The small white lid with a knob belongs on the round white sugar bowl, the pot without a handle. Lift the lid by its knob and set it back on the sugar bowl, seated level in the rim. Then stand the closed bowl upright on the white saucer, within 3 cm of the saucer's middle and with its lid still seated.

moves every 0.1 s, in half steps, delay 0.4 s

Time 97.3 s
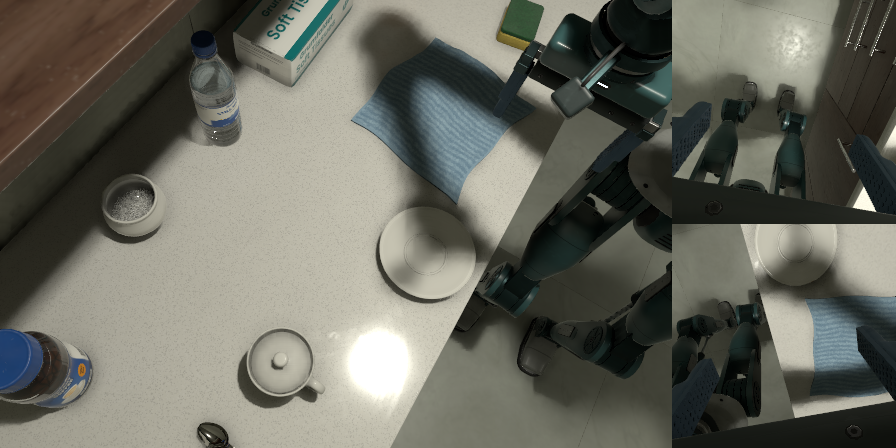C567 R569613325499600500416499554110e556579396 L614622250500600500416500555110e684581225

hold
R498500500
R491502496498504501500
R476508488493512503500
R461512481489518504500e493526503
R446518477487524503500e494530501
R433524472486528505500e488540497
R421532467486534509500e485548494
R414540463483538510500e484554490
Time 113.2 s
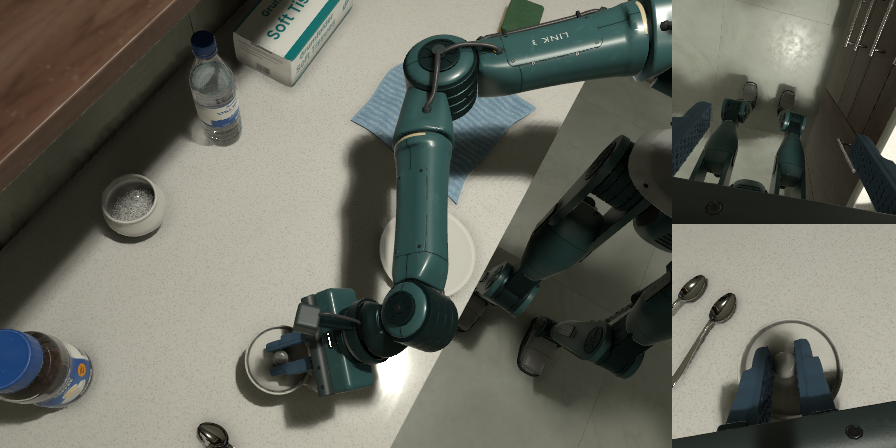C567 R494664274431572493481492598018e545624351 L614622250500600500416500555110e684581225

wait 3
R500498500
R500496500
R500496500500500502500
R500496500
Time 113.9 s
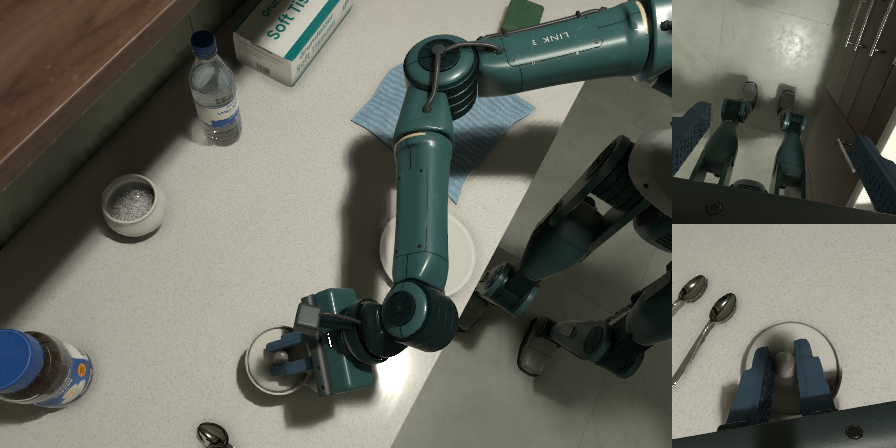C567 R494663274431572493481492598018e545624351 L614622250500600500416500555110e684581225

hold
hold
hold
R500490500
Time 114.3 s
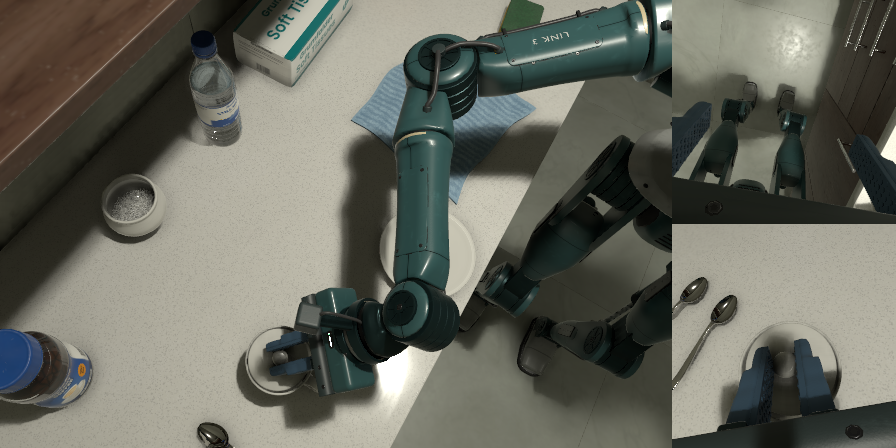C567 R494663274430571493481492598018e545623352 L614622250500600500416500555110e684581225

R500478502
R494474507
R484474517500502498500
R465478535
R448484554499502498500
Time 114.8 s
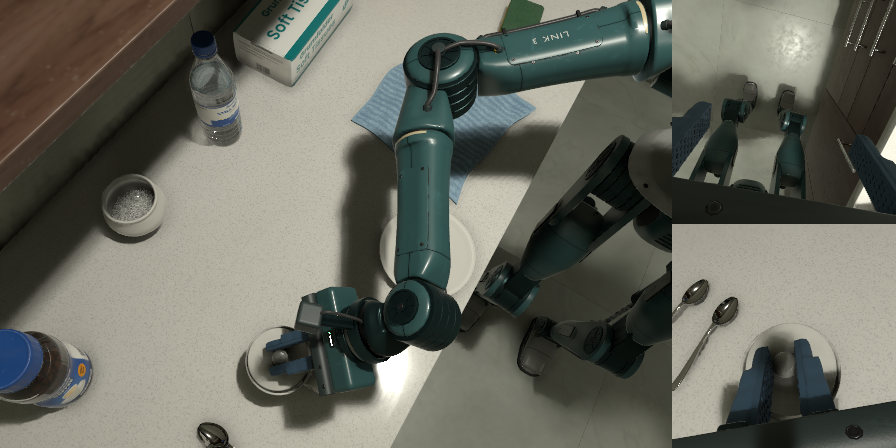C567 R494660274430571492481492598018e544623352 L614622250500600500416500555110e684581225

R435488565497502497500
R432492568497502495500
R430496570
R430496572497502497500
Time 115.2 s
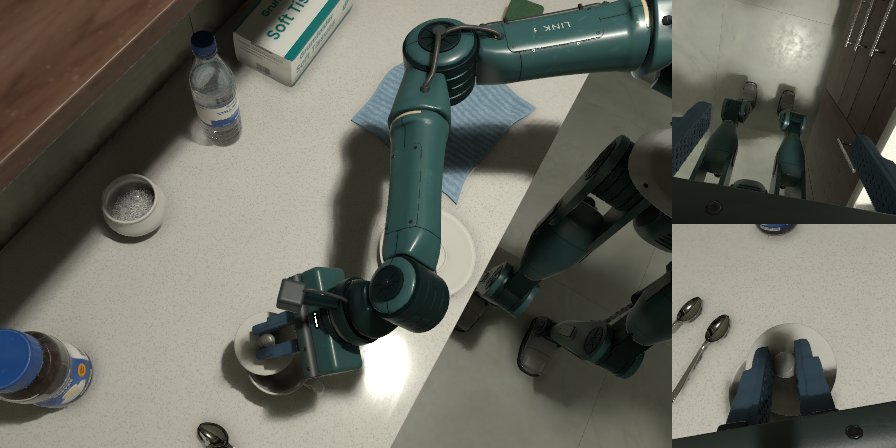C567 R486656281431572493482493598018e543619357 L614622250500600500416500555110e684581225

R430498572497502497500
R430498572499502498500
R430498570499502498500
R430498570497502497500
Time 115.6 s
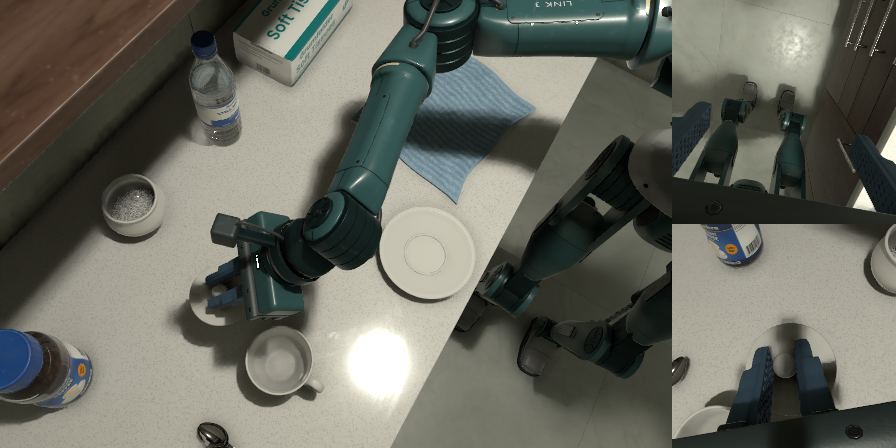C567 R471654297434575492484495599018e543615367 L614622250500600500416500555110e684581225

R430498572497502497500
R430500570499502498500
R436502563499502498500
R444506553499502498500
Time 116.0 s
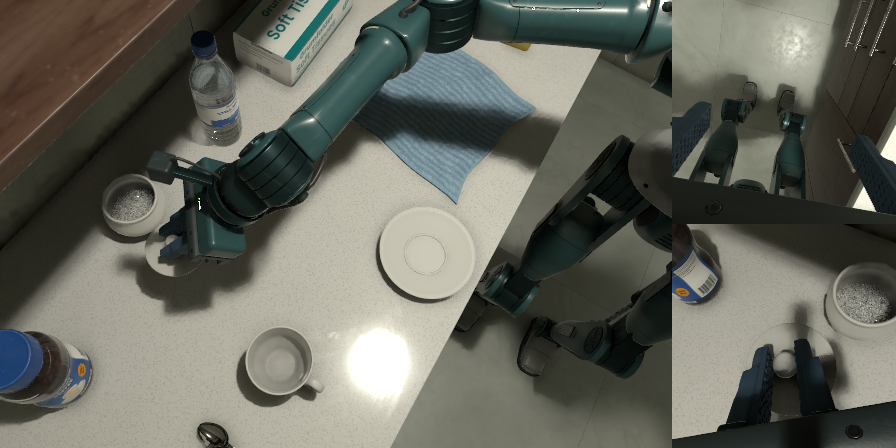C567 R455654313436576492485498599018e544613370 L614622250500600500416500555110e684581225

R463512534
R481514518
R492508506
hold
